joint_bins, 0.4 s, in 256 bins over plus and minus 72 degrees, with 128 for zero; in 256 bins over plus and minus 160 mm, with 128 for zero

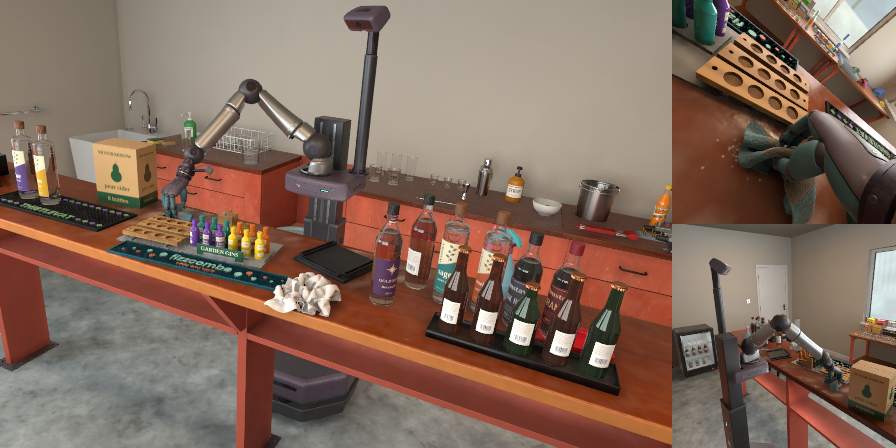R joints 80 56 38 92 -2 16 -55, 465 -384 23, 0 0 -100, 100 -9 0, 9, tips 18 31 125, 21 57 126, 3 55 125, -13 48 122, -27 51 109. Torso joints 857. Base. Camera 1827 760 674, -88 -32 -35, -37 92 9

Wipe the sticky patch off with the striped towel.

125 119 128 149 131 112 133 0 128 128 128 128 128 128 128 128 128 128 128 128 128 128 128 128 128 128 128
